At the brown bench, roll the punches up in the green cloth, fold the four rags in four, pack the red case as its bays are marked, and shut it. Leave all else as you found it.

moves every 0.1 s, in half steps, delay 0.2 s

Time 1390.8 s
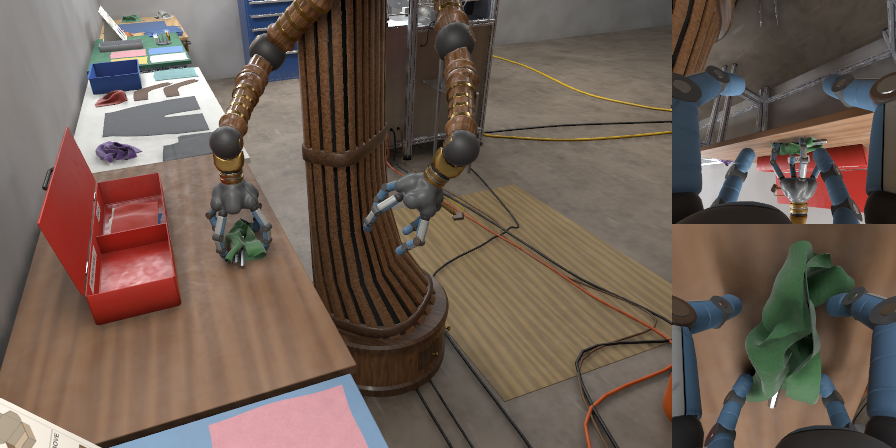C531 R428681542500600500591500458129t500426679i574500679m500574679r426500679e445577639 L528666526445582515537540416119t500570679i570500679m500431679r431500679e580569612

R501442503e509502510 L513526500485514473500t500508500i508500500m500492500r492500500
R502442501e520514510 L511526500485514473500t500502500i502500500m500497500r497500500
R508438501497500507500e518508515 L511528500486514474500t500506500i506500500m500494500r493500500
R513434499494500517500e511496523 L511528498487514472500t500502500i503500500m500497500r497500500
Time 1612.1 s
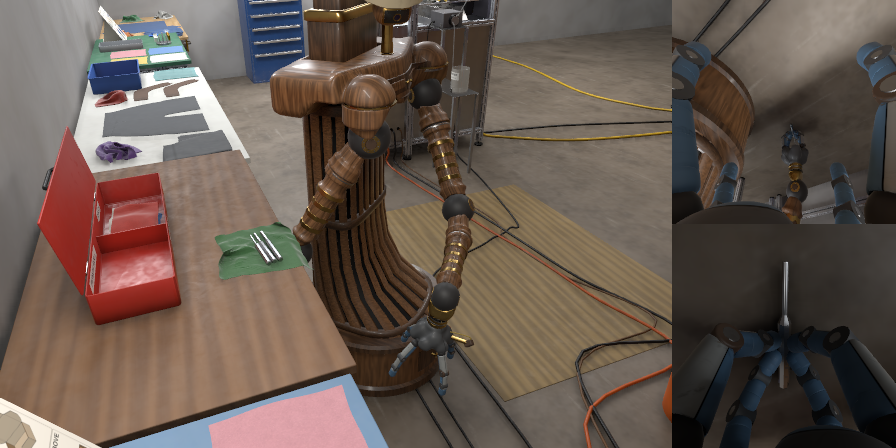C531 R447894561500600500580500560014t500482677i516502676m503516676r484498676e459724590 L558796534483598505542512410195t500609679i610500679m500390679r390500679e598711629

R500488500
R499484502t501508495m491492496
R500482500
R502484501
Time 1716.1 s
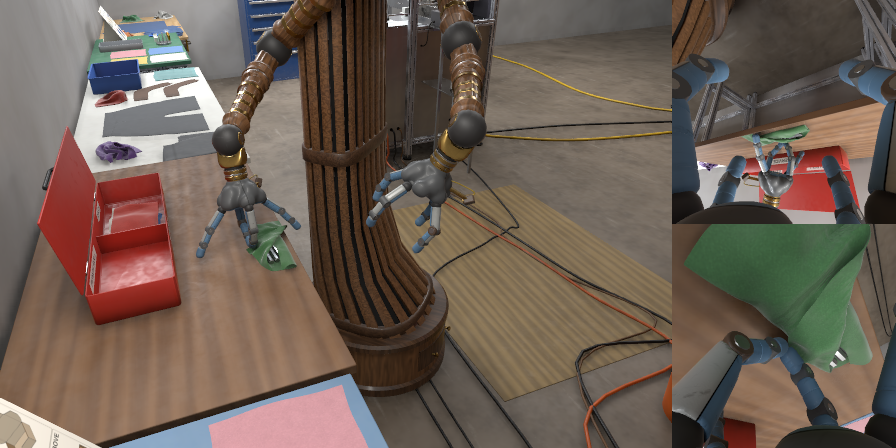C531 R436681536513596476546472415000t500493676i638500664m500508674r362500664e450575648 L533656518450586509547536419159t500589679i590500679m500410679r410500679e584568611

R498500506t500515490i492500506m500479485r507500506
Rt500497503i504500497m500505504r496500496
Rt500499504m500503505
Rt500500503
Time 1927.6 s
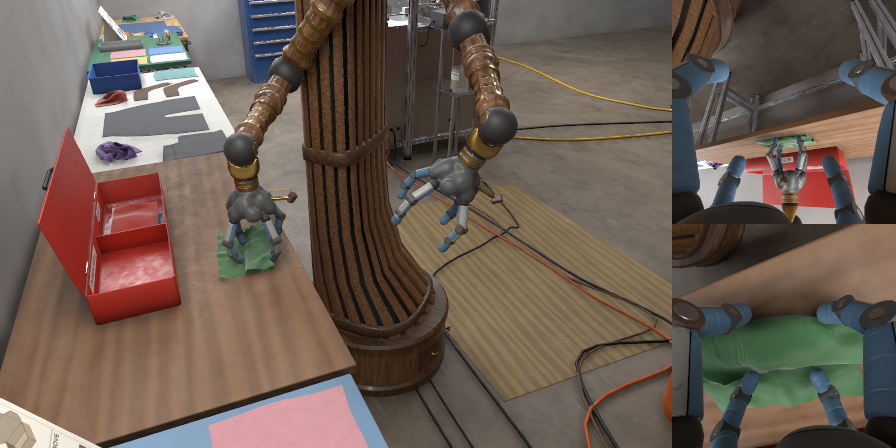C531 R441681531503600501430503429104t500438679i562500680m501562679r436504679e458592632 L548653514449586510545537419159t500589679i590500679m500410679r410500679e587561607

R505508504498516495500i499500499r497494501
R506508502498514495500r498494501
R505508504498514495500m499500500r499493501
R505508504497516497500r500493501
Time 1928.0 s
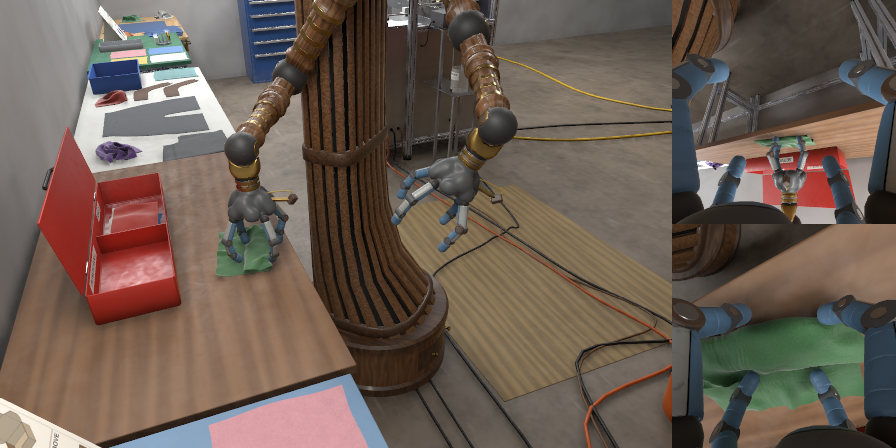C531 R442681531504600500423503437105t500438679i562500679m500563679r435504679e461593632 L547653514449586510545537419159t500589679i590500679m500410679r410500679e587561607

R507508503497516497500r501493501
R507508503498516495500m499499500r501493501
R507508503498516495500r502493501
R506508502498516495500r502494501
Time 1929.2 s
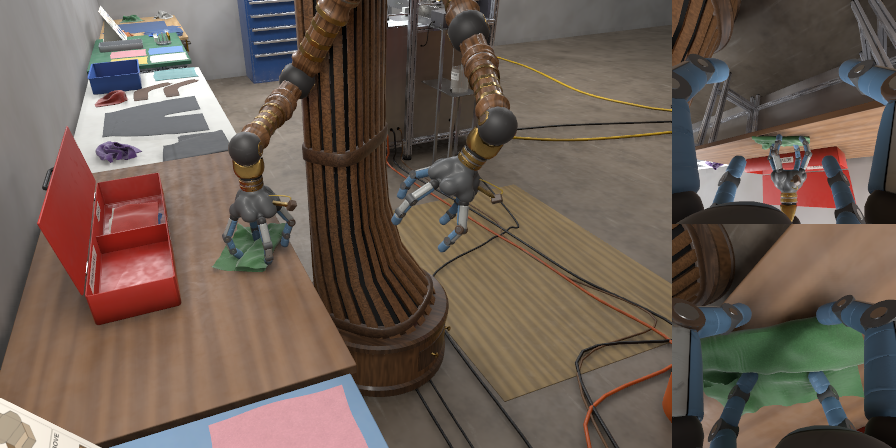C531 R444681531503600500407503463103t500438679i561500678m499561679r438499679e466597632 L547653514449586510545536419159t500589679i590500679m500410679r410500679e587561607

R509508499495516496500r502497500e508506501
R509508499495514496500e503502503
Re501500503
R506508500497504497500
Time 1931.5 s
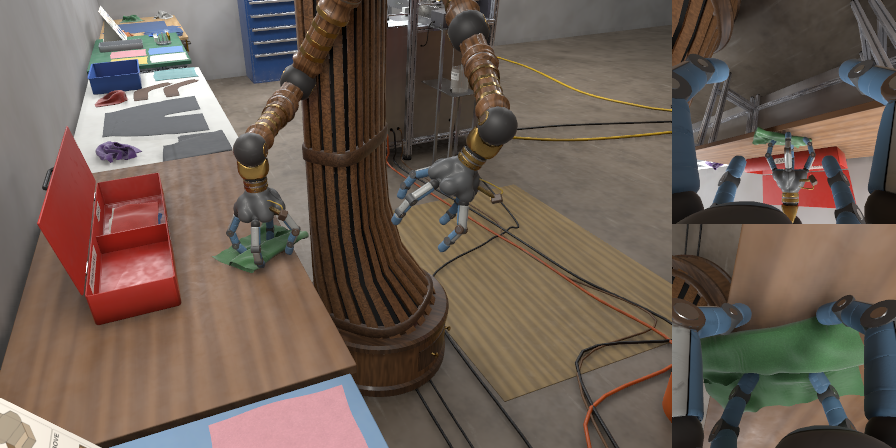C531 R446681529502600498400503509103t500438679i561500678m500561679r438501679e468598631 L547653515449586510545536419159t500589679i590500679m500410679r410500679e587561607

R504508495494520498500
R507508494496520499500m500501501
R507508494496520500500r501495501
R504508495496520500500
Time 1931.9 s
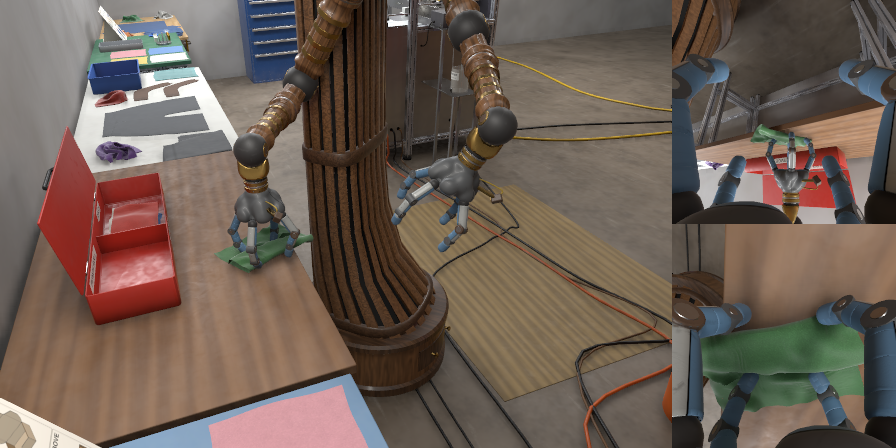C531 R447681528503600497403503522103t500438679i561500678m500561679r438500679e469599630 L547653515449586510545536419159t500589679i590500679m500410679r410500679e587561607

R505508493494520498500
R505508493494520498500m499500500e518510496
R504508495496520499500m499499500
R504508495496520499500
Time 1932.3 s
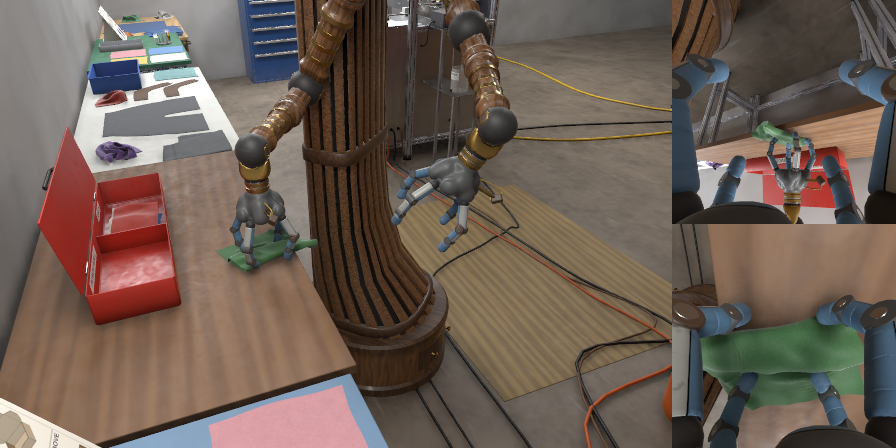C531 R447681527502600497407502536105t500438679i561500678m501563679r438499679e474601629 L548653515449586510545536419159t500589679i590500679m500410679r410500679e587561607

R505508493494520500500m498499500
R502508494494520500500m498498500
R502508494496520500500r502497501
R502508494496514500500
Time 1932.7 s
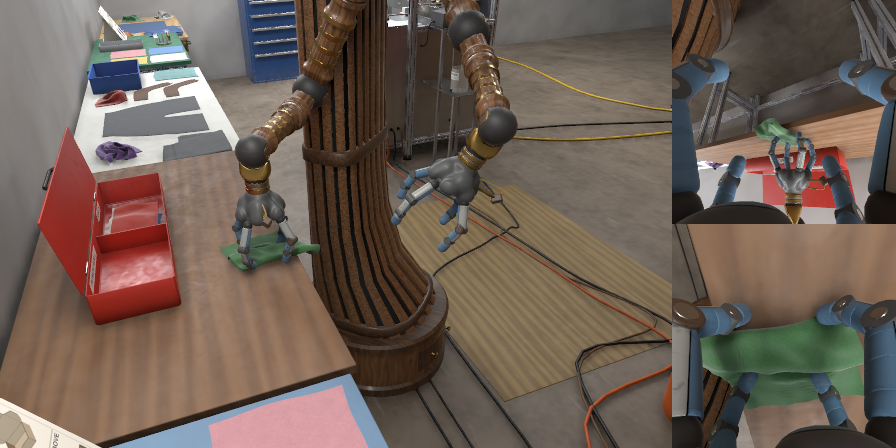C531 R447681525501600497412503548105t500438679i561500678m501563679r438499679e477603627 L547653514449586510545536419159t500589679i590500679m500410679r410500679e587561607

hold
hold
hold
hold
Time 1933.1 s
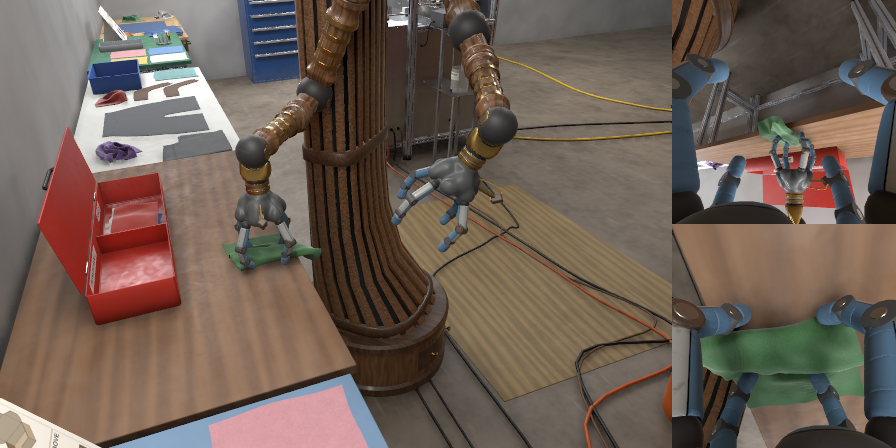C531 R447681525501600497417503556104t500438679i561500678m500562679r438499679e479605626 L548653515449586510545537419159t500589679i590500679m500410679r410500679e587561607

hold
Rr502498500
hold
Rm500498500
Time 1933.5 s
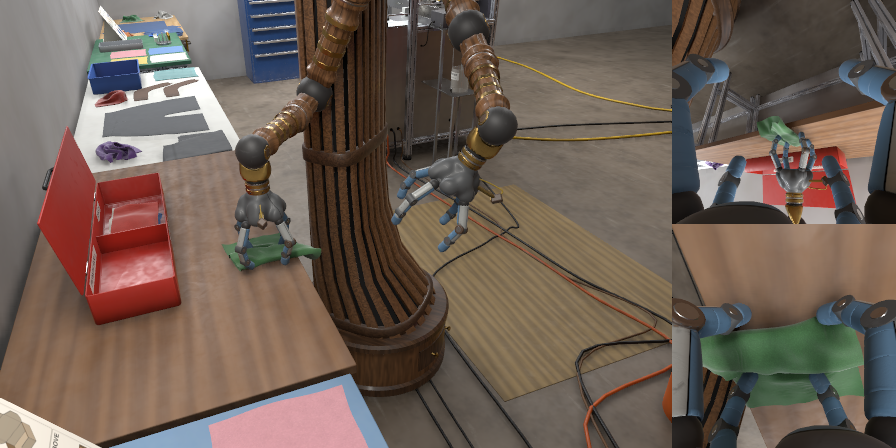C531 R447681525501600497417503556104t500438679i561500678m500562679r438499679e479605626 L548653515449586510545536419159t500589679i590500679m500410679r410500679e587561607

hold
R501508498496504500500
R501508496496510500500
R504506495496516500500r503498501
R504506495494520500500
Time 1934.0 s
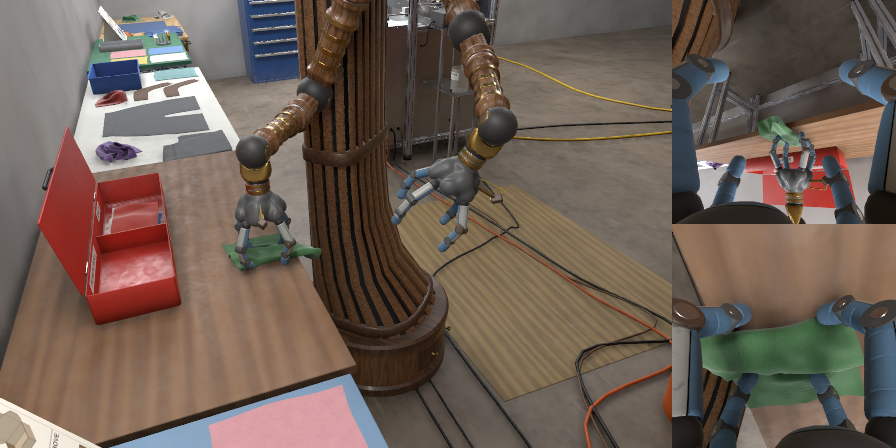C531 R447681525501600497418502557104t500438679i561500678m500562679r438500679e480605625 L548653515449586510545536419159t500589679i590500679m500410679r410500679e587561607

R504508495496520500500
R502508494496520500500r502496501
R503508493496520500500e515506495
R503508493496520500500
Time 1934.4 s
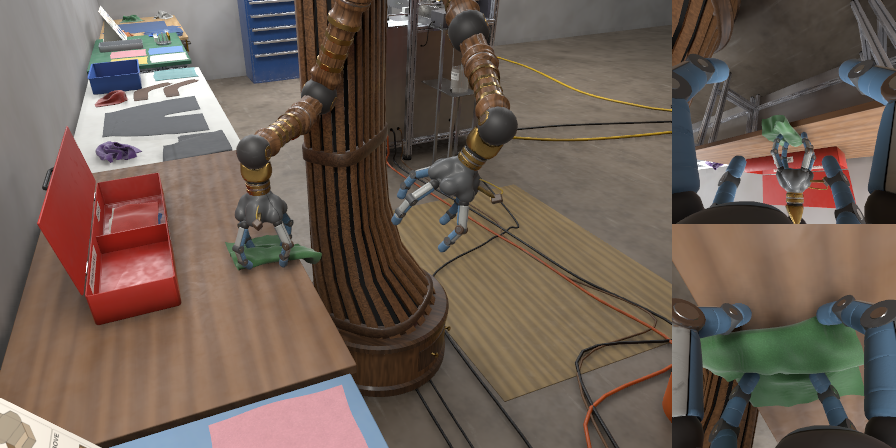C531 R448681524501600497425503566103t500438679i561500678m501561679r439501679e483607624 L548653514449586510545536419159t500589679i590500679m500410679r410500679e587561607

R502508494496520500500r500495501
R502508494495520502500
R502508494495520502500m498499500
R502508494496520500500r499495501
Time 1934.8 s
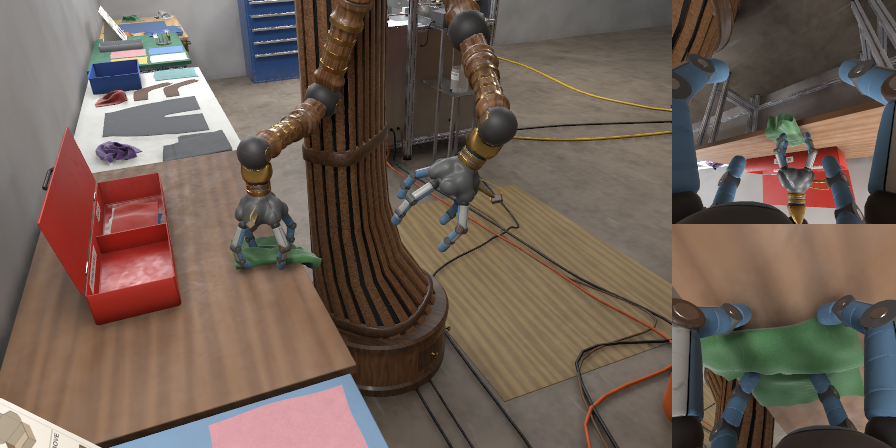C531 R448681523500600497435503576103t500438679i561500678m501561679r440501679e486608622 L547653515449586510545536419159t500589679i590500679m500410679r410500679e587561607

R502508494497520501500
R500508494497520503500r498495501
R500506494495522502500
R500506494495522502500m499500500r498496501
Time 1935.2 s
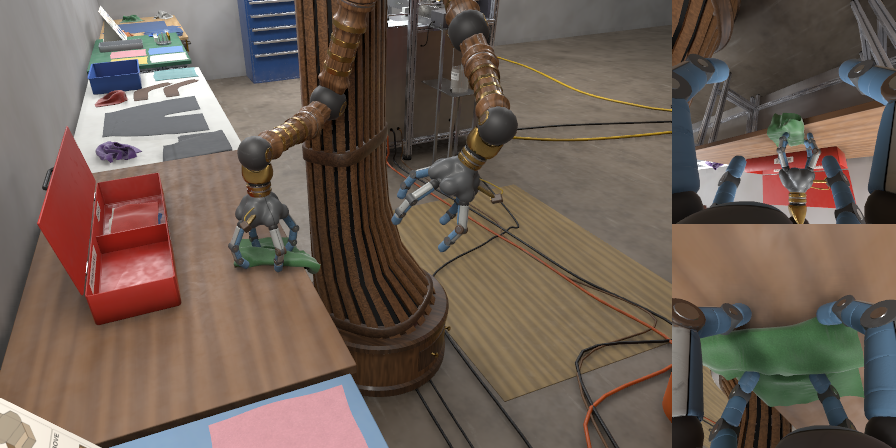C531 R448681521500600497446503584103t500438679i561500678m500561679r440500679e490610619 L548653515449586510545536419159t500589679i590500679m500410679r410500679e587561607

R500508494497520503500m499500501r498496501
R500508496497520503500r498496501
R500508494497520503500r498496501
R500508494497520503500
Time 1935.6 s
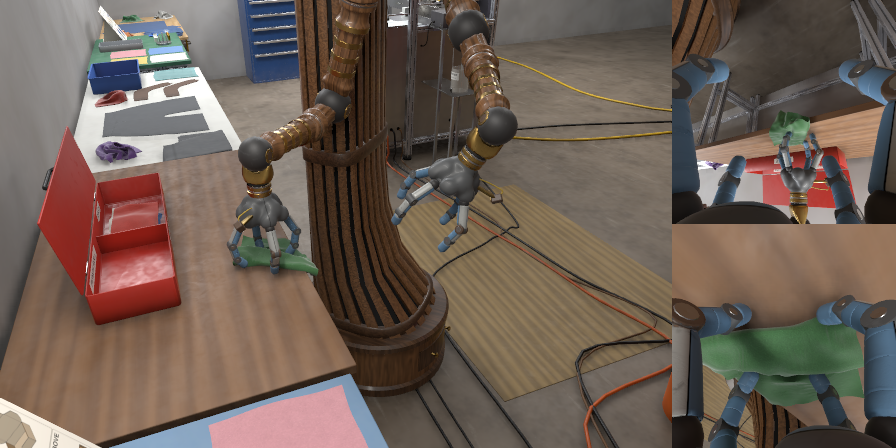C531 R448681520499600496459503591103t500438679i561500678m500561679r439500679e494611617 L548653515449586510545536419159t500589679i590500679m500410679r410500679e587561607

R500508494497520503500e507502494
R500508494497520503500m498500500
R498508495497520503500
R498508495497520503500m498499500r498497501
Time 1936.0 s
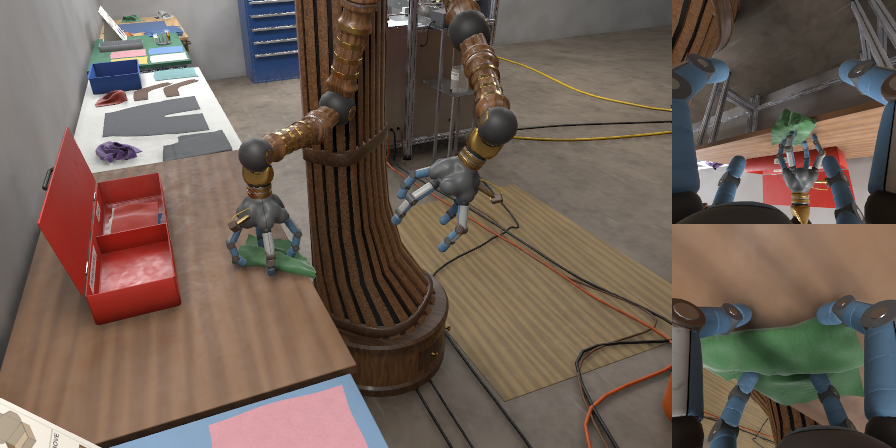C531 R448681519498600497472502596104t500438679i561500678m501562679r438500679e496612614 L548653515449586510545537419159t500589679i590500679m500410679r410500679e587561607

R498508495497518503500m498499500
R500508496497512503500
hold
hold
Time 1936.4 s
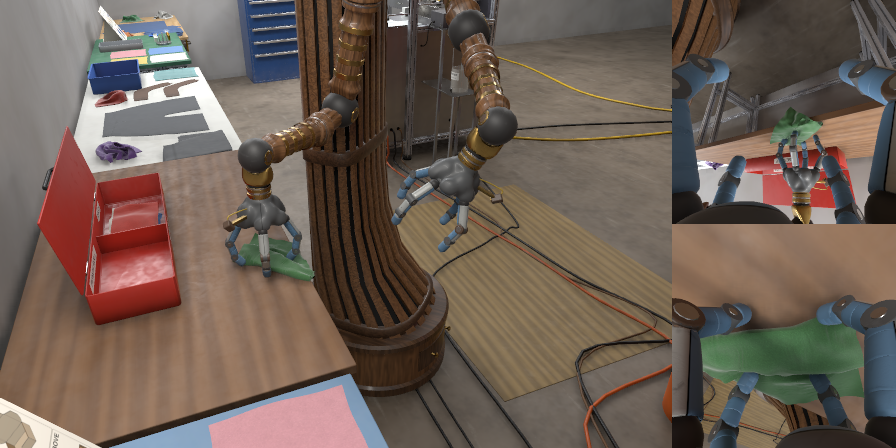C531 R448681519498600497484503599104t500438679i561500678m500562679r438500679e499613612 L548653515449586510545536419159t500589679i590500679m500410679r410500679e587561607

Rr499496501
hold
R498508499497504503500
R499508497497510503500
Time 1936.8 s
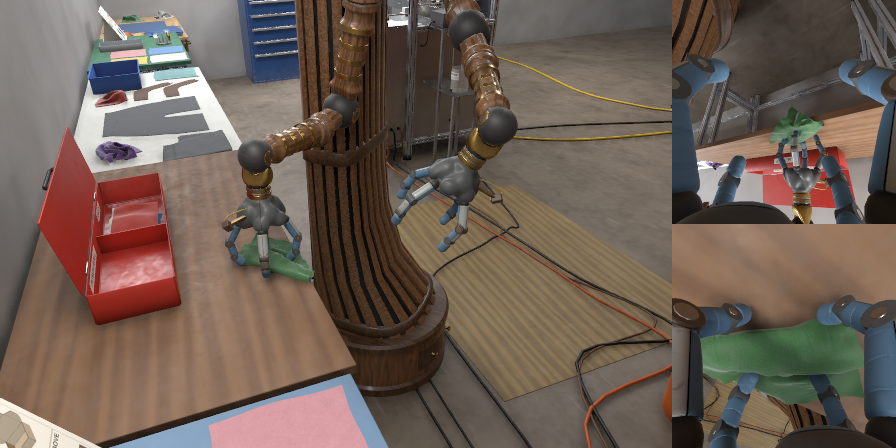C531 R448681518498600497486503599104t500438679i561500678m500562679r438500679e499613612 L547653515449586510545536419159t500589679i590500679m500410679r410500679e587561607

R499508497497516503500r500496502
R497508497499520504500
R497508497499522504500
R497508497498522506500m499499500r500496501
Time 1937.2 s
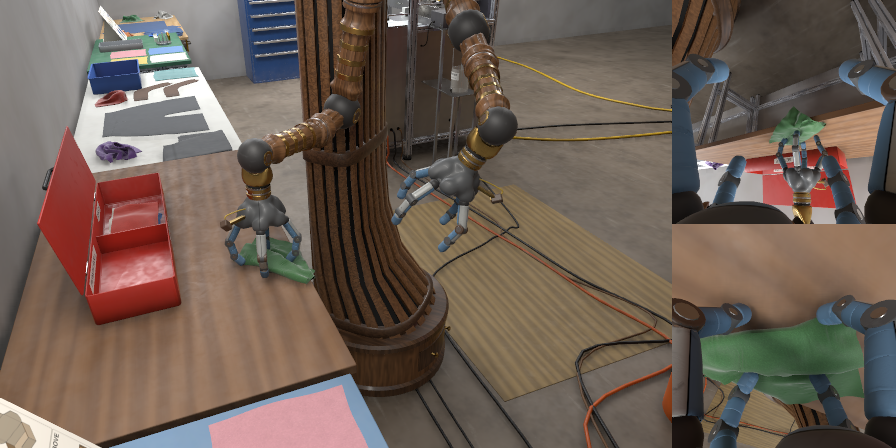C531 R447681518498600497492503600104t500438679i561500678m500562679r437500679e500614611 L548653515449586510545537419159t500589679i590500679m500410679r410500679e587561607

R496508499498520506500
R494508498499520504500m500499500
R494508498499520504500
R495508496498520506500r500495501
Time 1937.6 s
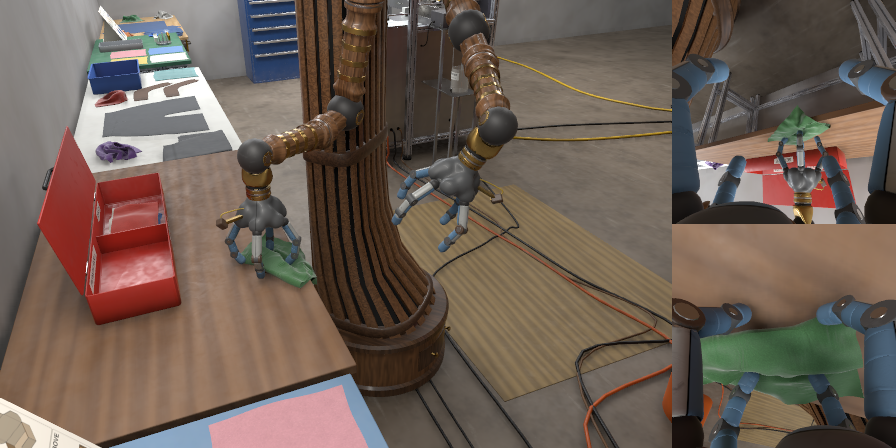C531 R447681518498600497506503600104t500438679i561500678m499562679r438501679e502614609 L548653514449586510545536419159t500589679i590500679m500410679r410500679e587561607

R497508497500520506500
R496508499500522504500
R494508500499522504500m500500501
R494508500498520506500
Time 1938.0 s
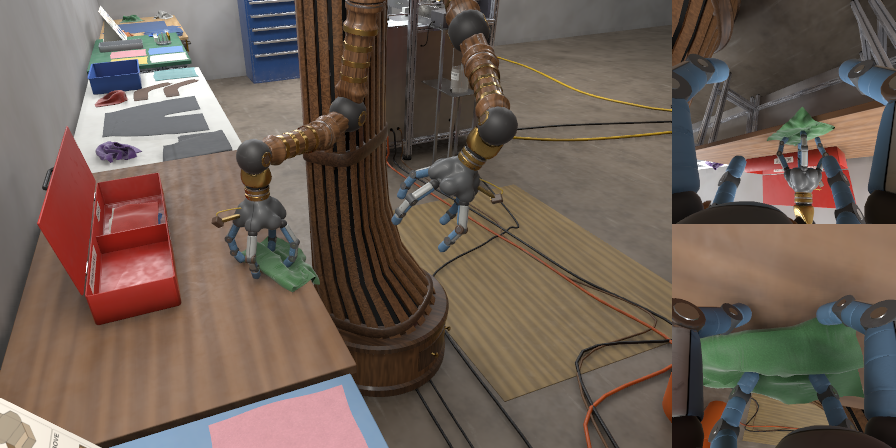C531 R447681517498600497520503598103t500438679i561500678m499561679r438501679e504615606 L548653515449586510545536419159t500589679i590500679m500410679r410500679e587561607

R496508499500520506500
R496508499500520504500
R496510499500520504500
R496510499500520504500m498500500e515504489
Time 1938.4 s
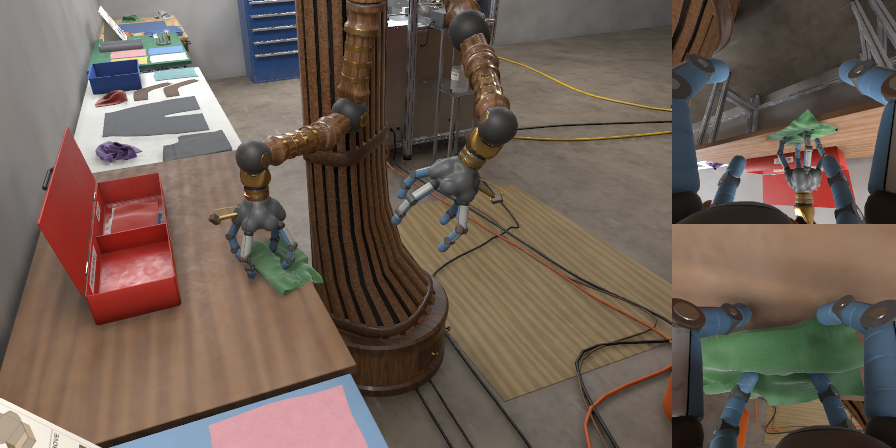C531 R446681517497600498533503594104t500438679i561500678m501562679r438500679e506615605 L548653515449586510545536419159t500589679i590500679m500410679r410500679e587561607

R496510500499520504500e526504482
R497512501500516504500m497500500e527504485
R501512503500510504500r499496500e521502489
R499512502500508504500e519502490
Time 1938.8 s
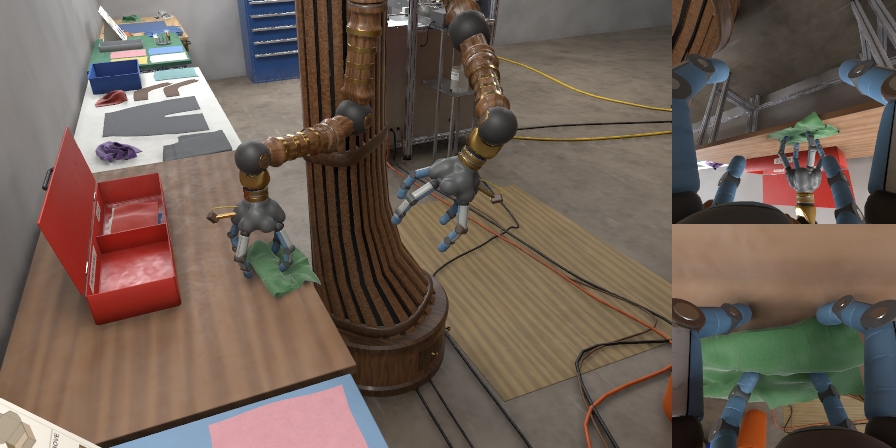C531 R446681517497600498545503589104t500438679i561500678m501561679r439500679e509616601 L548653515449586510545536419159t500589679i590500679m500410679r410500679e587561607

R496510500500510504500e517500489
R494508498500510506500e513500488
R493506497m496501500e509500493
hold
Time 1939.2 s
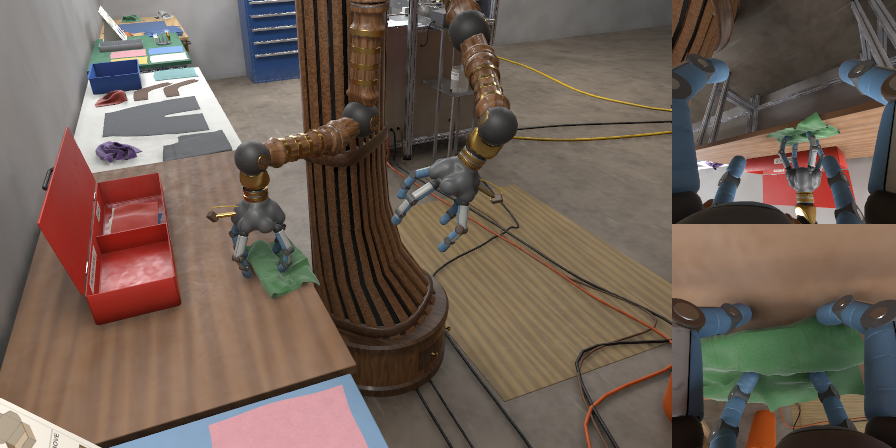C531 R446681517498600499551502586103t500438679i561500678m501561678r438500678e513616598 L548653515449586510545537419159t500589679i590500679m500410679r410500679e587561607

Rm497500501r499497502
hold
hold
Rm499499500
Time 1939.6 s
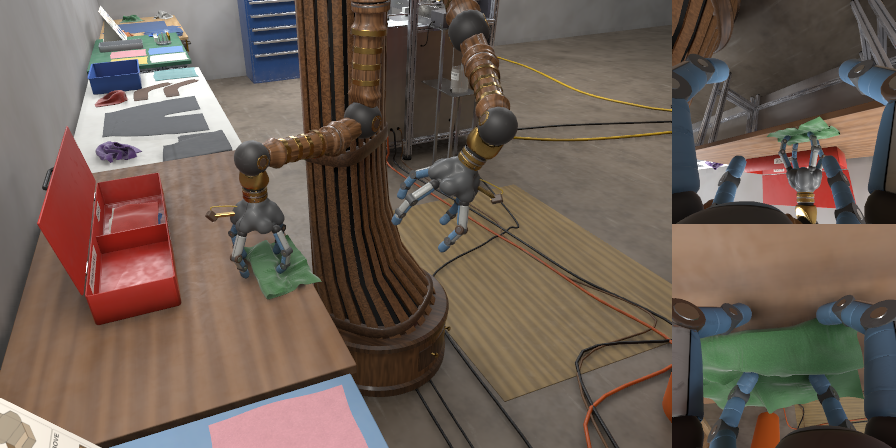C531 R445681516497600499552503585105t500438679i561500678m499562679r438500679e514616596 L548653514449586510545537419159t500589679i590500679m500410679r410500679e587561607

R499508502t500499499i501500500m499501500r498497501
R503508503t500499500m500501500
R507508505500500504500t500498500i502500500m500502500r496497501
R509508505500498504500
R509508505501498503500t500498500i502500501m499504501r493499501
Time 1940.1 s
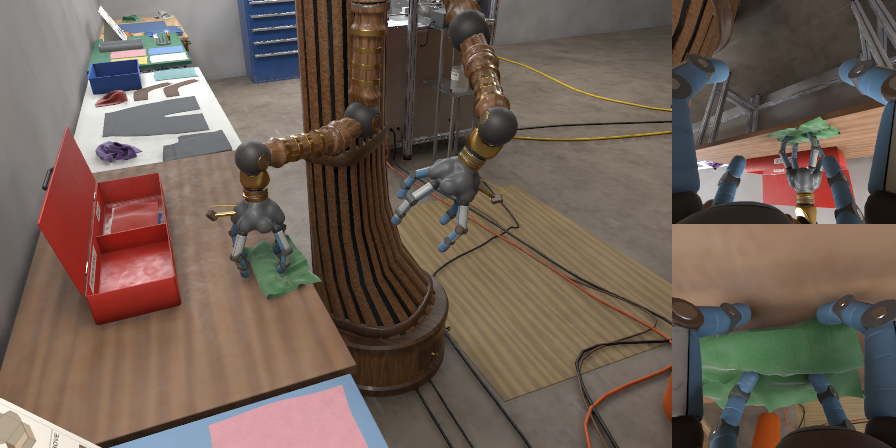C531 R445681516496600498552503585105t500437679i562500678m499562679r439499679e514616597 L547653514449586510545537419159t500589679i590500679m500410679r410500679e587561607

R509508505501498503500t500499500m499505501r492501501
R511508506501498503500t500498500i502500500m499507501r490502501
R512508507501498503500m499508501r490503501
R512508509501498503500t500498500i502500500m499509501r490504501
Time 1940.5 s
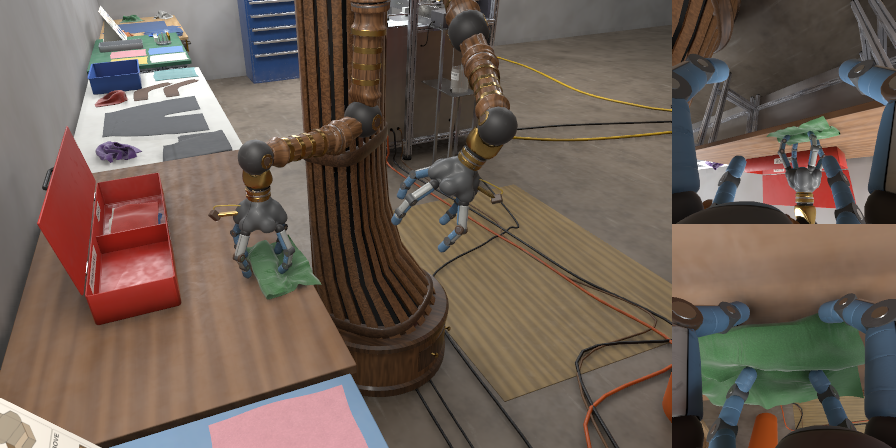C531 R447681516496600498551504586106t500436679i564500679m500561678r438496679e515616599 L547653514449586510545537419159t500589679i590500679m500410679r410500679e587561607

R510508508501496503500m499510501r490505501
R510508508t500498500i502500500m499511501r490505501
R512508507502496501500m499511501r491505501
R512508507t500498500i502500500m499512501r490505501
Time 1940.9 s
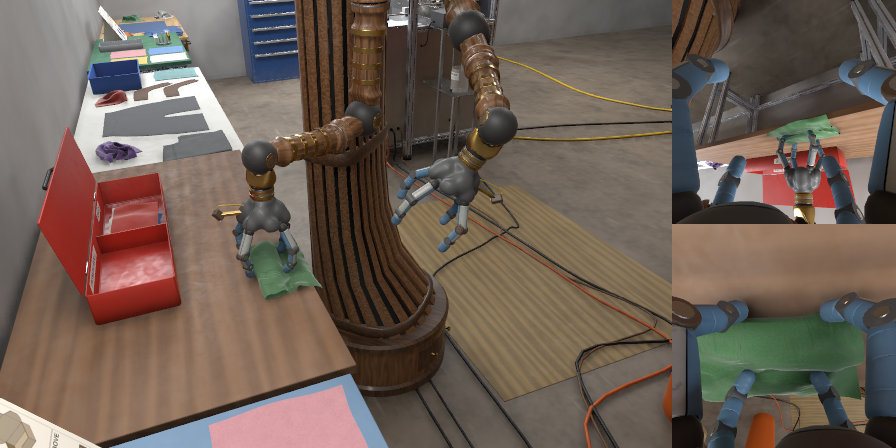C531 R448681517495600498549504587110t500434679i566500679m500564678r434497679e515616601 L547653514449586510545537419159t500589679i590500679m500410679r410500679e587561607

R512508509499496502500
R512508509t500498500i502500500m499511500r491504501
R512508509501496503500
R512508509t500498500i502500500m499512500r492502500
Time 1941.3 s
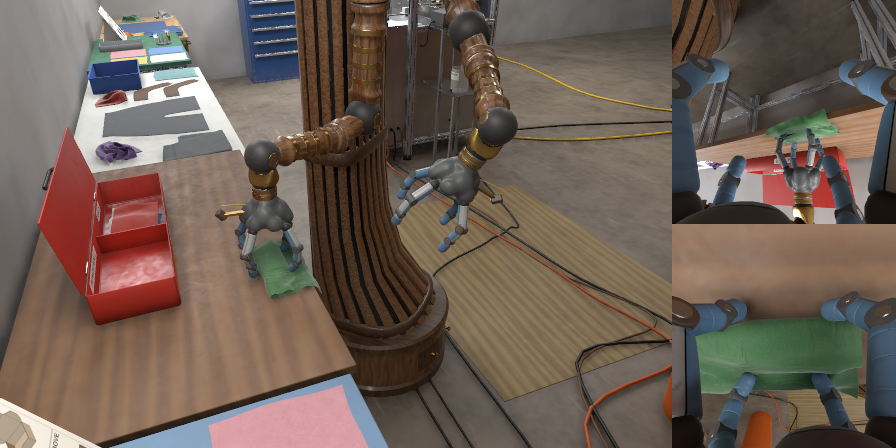C531 R450681517496600498547504588116t500432679i568500679m500568679r430501679e516616602 L547653514449586510545537419159t500589679i590500679m500410679r410500679e587561607

R509508510501498503500
R509508510501496503500t500498500i502500500m501510500r491501500
R510508508
R510508508501496503500t500498500i502500500m501510501r490500501
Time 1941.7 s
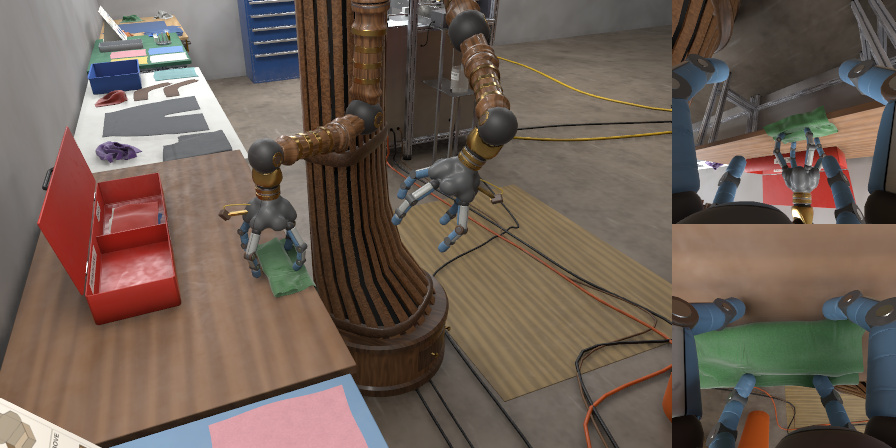C531 R452681518496600498545504589122t500430679i569500679m498571678r429502679e516616604 L548653514449586510545537419159t500589679i590500679m500410679r410500679e587561607

R510508508t500499500i502500500m501510501r491499501
R512508509501496503500t500498500i502500500m501511501r491499501
R511508511t500499500i502500500m502510500
R509508510
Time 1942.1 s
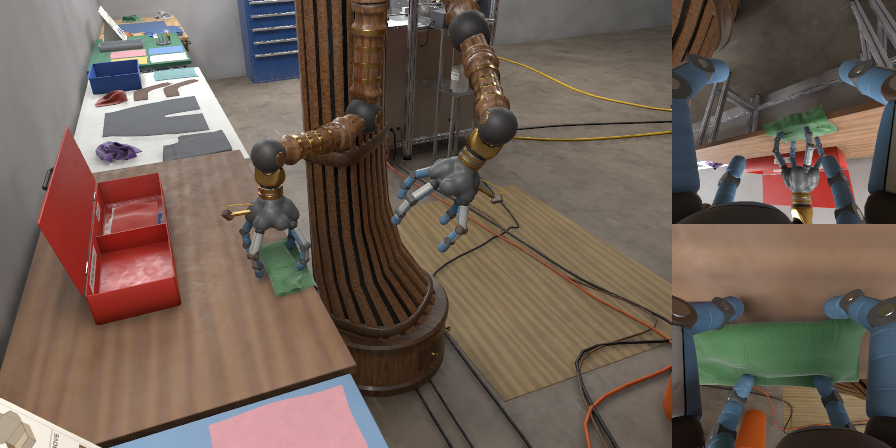C531 R454681518496600498543503590125t500428679i571500679m499573679r427501679e516616605 L547653514449586510545537419159t500589679i590500679m500410679r410500679e587561607

R505508508499498502500r492500500
hold
Rr493500500
Rr495500501
